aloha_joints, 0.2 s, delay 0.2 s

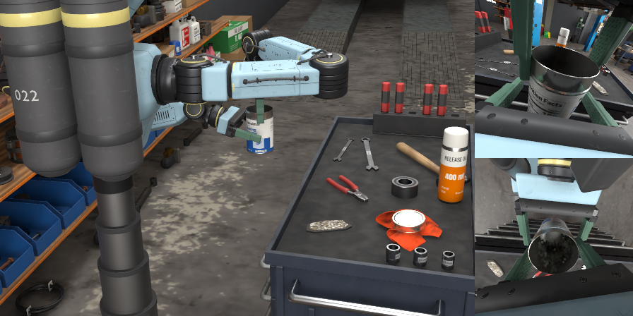R joints 86 81 -79 134 -86 95 -52, 301 -334 1104, 0 0 -100, 97 26 0, 77. L joints 45 -11 -75 81 67 -30 154, 300 -341 1053, -6 -96 -26, -100 6 0, 110. Torso joints 383. Camera -1416 -724 1709, 89 24 -39, 24 -97 -4
[0.778, -0.195, -1.301, 1.419, 1.164, -0.522, 2.688, 1.00, 1.502, 1.413, -1.381, 2.335, -1.493, 1.665, -0.905, 0.70, 0.383]

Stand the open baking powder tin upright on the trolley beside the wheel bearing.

[0.767, -0.152, -1.292, 1.484, 1.140, -0.541, 2.717, 1.00, 1.497, 1.447, -1.376, 2.311, -1.495, 1.666, -0.964, 0.61, 0.383]
